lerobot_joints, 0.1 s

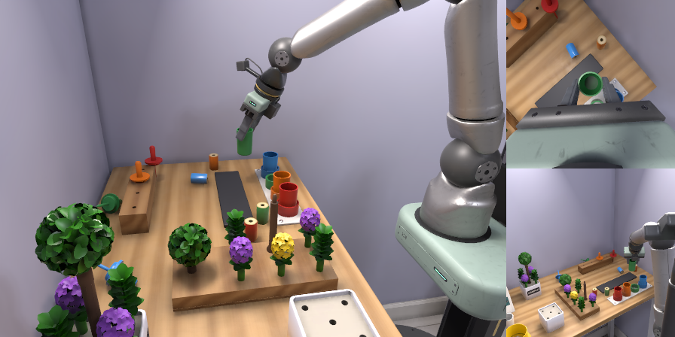R joints 3 11 -25 113 0 32 10, 505 -241 148, 36 -27 -89, -60 -80 0, 42. Torso joints 440. Base. Camera 648 626 462, -17 -89 -43, -98 18 1
{"j1.pos": 2.9, "j2.pos": 10.6, "j3.pos": -24.9, "j4.pos": 112.7, "j5.pos": -0.1, "j6.pos": 31.6, "j7.pos": 10.4, "grip.pos": 38, "t1.pos": 440.1, "forward.pos": 0.0, "left.pos": 0.0, "turn_left.pos": 0.0}

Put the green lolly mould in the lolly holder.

{"j1.pos": -2.2, "j2.pos": 4.1, "j3.pos": -27.3, "j4.pos": 120.9, "j5.pos": -9.4, "j6.pos": 30.3, "j7.pos": 22.2, "grip.pos": 35, "t1.pos": 440.1, "forward.pos": 0.0, "left.pos": 0.0, "turn_left.pos": 0.0}
